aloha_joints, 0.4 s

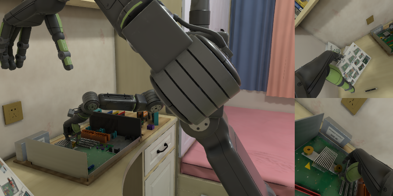R joints 38 13 -48 82 6 -78 55, 568 -86 58, 0 0 -100, 98 -19 0, 17, tips 15 24 124, 15 69 125, 7 44 74, -10 40 66, -22 39 59. L joints 89 104 -40 120 104 -96 21, 284 427 474, 0 -1 -100, -100 0 0, 96, tips 15 12 123, 21 -106 124, 4 -106 125, -13 -107 122, -28 -104 102. Torso joints 458. Base. Camera -54 852 531, 27 -93 -25, -96 -28 -1
[1.547, 1.812, -0.701, 2.097, 1.817, -1.672, 0.375, 1.00, 0.015, 0.012, 0.123, 0.021, -0.106, 0.124, 0.004, -0.106, 0.125, -0.013, -0.107, 0.122, -0.028, -0.104, 0.102, 0.666, 0.222, -0.830, 1.426, 0.099, -1.365, 0.961, 0.18, 0.015, 0.024, 0.124, 0.015, 0.069, 0.125, 0.007, 0.044, 0.074, -0.010, 0.040, 0.066, -0.022, 0.039, 0.059, 0.458, 0.000, 0.000, 0.000]

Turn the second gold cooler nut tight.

[1.547, 1.810, -0.697, 2.099, 1.817, -1.675, 0.380, 1.00, 0.015, 0.012, 0.123, 0.021, -0.106, 0.124, 0.004, -0.106, 0.125, -0.013, -0.107, 0.122, -0.028, -0.104, 0.102, 0.640, 0.184, -0.849, 1.468, 0.052, -1.414, 0.995, 0.17, 0.016, 0.025, 0.124, 0.015, 0.069, 0.126, 0.007, 0.044, 0.074, -0.010, 0.040, 0.066, -0.021, 0.039, 0.059, 0.458, 0.000, 0.000, 0.000]
